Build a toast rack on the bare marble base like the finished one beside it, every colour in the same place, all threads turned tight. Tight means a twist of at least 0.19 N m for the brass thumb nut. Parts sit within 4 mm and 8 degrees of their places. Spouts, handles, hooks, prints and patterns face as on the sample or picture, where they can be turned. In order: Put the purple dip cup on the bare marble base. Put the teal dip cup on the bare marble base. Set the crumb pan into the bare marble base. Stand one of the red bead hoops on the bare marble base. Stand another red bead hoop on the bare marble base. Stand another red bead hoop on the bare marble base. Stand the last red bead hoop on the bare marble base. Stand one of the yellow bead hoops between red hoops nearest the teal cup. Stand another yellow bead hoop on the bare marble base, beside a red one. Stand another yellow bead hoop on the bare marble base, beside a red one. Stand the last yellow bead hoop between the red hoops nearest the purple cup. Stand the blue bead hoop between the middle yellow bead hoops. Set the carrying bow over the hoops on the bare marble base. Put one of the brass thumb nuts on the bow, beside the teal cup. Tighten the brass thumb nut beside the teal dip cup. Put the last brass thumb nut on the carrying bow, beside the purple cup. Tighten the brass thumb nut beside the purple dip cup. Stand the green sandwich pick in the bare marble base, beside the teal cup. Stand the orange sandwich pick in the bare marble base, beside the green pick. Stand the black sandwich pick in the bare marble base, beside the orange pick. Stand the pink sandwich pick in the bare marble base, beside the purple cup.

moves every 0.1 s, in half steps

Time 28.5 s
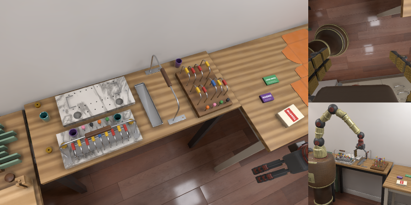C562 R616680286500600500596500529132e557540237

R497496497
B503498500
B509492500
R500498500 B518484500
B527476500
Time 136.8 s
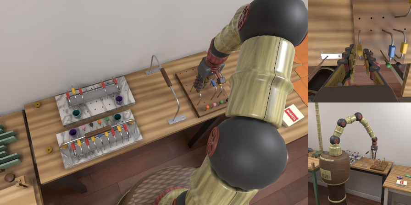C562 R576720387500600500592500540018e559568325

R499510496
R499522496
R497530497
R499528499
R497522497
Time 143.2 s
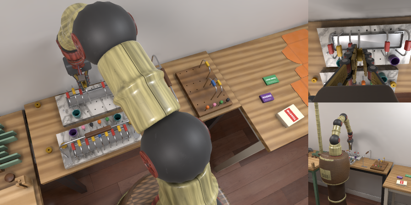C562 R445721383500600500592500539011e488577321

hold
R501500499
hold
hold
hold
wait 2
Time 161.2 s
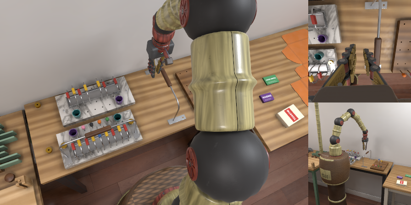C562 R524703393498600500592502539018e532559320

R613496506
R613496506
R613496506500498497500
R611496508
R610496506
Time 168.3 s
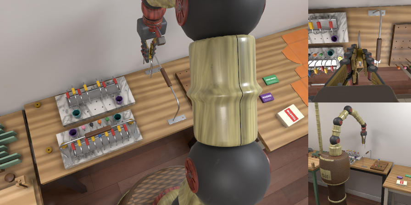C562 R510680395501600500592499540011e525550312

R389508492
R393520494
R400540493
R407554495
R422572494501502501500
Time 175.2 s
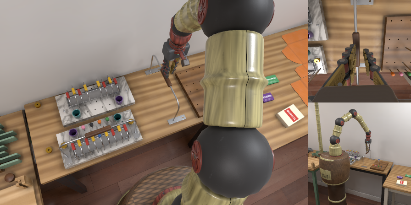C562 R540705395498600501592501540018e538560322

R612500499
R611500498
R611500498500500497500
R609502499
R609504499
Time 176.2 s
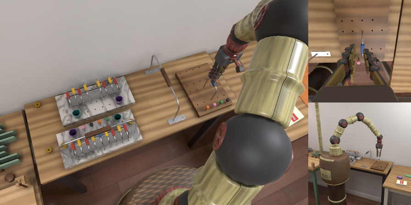C562 R593711395499600500592501540018e566568325

R520524498
R503518497
R497510497
R497504497
hold
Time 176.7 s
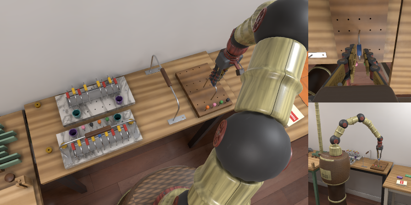C562 R594716395500600500592500540018e568571327

R500496497
hold
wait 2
R495496497
hold
R495496497
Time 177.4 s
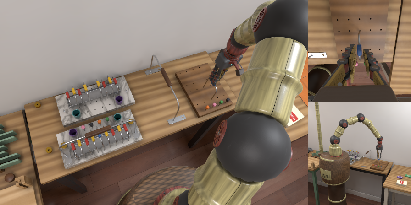C562 R594716395500600500592500540018e568571327

hold
hold
R499498496
R499510496
R499522496500502500500
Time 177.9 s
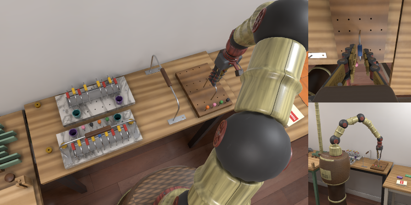C562 R594717395500600500592500540018e568572327

R500530497
R499528499
R497522497
R497512497500500500482
R499502496
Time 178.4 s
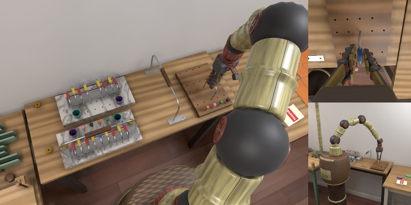C562 R594724395500600500592501539018e569576330

R500498497
hold
hold
hold
Re499500511
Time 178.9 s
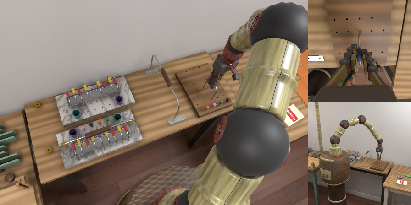C562 R594724395500600500592500539011e569576330

hold
hold
hold
R497480497
R497460497
R497440497
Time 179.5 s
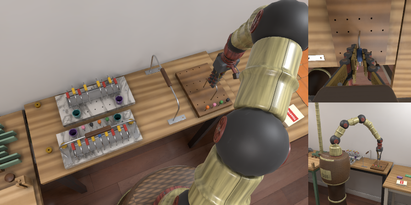C562 R594721395500600500592500539011e569574329

R496426496
R495408497
R487394498
R475386499
R459388496
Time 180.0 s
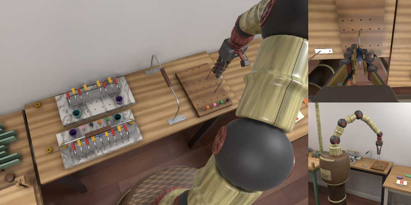C562 R591698395500600500592500539011e564560320

R441396494
R424408493
R404430492
R391448493
R386466492
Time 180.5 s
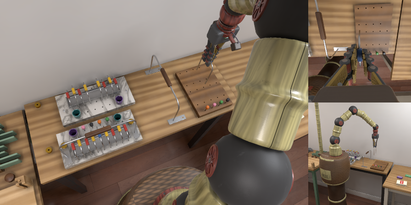C562 R571677393500600500592500539011e552548310

R383480492
R382492491
R380498489
R380500489
R380500489
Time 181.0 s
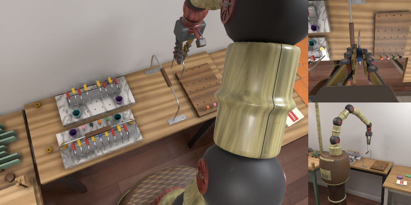C562 R540676392500600500592500539011e539545306

R380502489
R380502489
R382502491
R383502489
R383502489
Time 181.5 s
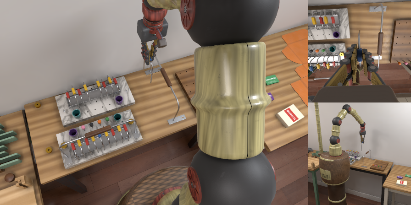C562 R510677389500600500592500539011e526546306

R383500489
R383500492
R384504491
R384508491
R386514492501500501500
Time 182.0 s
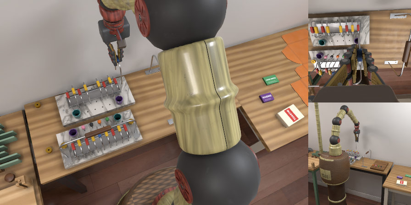C562 R479678387501600500592500539011e512549308

R389524492
R396536491
R410552492
R430570493
R459590496
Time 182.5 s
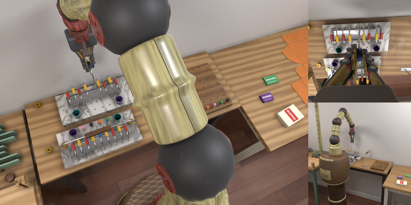C562 R453690385501600500592499539011e498559313

R486600499
R503594500
R507578499
R504552499
R503534497
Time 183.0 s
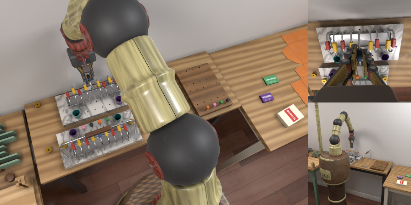C562 R451712385500600500592500539011e492571320

R503520497
R506512497
R504504499
R503498500
hold
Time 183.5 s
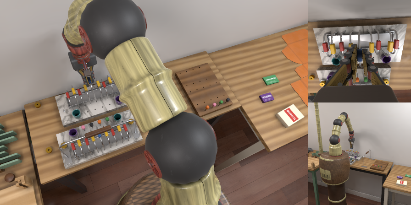C562 R451716385500600500592500539011e491573321

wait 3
R506496497
R508496500
hold
R504494499
hold
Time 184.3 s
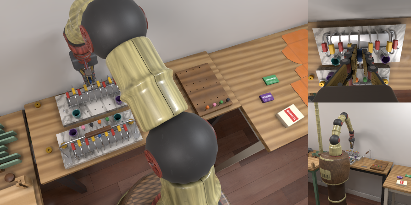C562 R451716386500600500592500539011e492573321

hold
R500498497
hold
R501500499
R501500499
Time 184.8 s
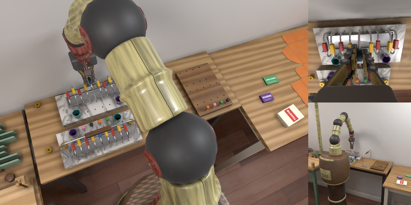C562 R451716385500600500592500539011e491573321

hold
hold
hold
R503498497
R503502497
R504508499
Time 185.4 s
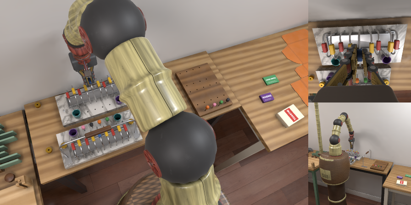C562 R451717385500600500592500539011e491574322

R503508500
R504508499
R503508497501500501500
R504508496
R506508497500500503500
